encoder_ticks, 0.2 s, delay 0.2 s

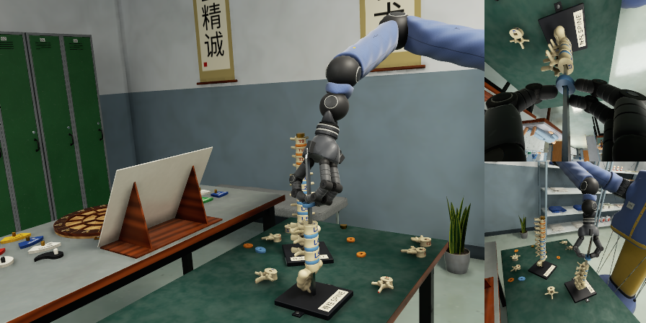R joints 110 21 -108 121 -48 0 30, 623 155 275, 11 42 -90, -95 32 3, 22, tips 0 -24 159, 15 24 160, -15 17 159. Torso joints 644. Base. Camera 55 1116 596, 62 -77 -18, -79 -61 -7
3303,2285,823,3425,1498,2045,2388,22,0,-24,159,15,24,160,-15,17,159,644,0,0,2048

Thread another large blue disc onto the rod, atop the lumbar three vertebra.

3263,2281,804,3421,1511,2000,2367,7,0,-21,158,15,20,158,-15,17,159,644,0,0,2048
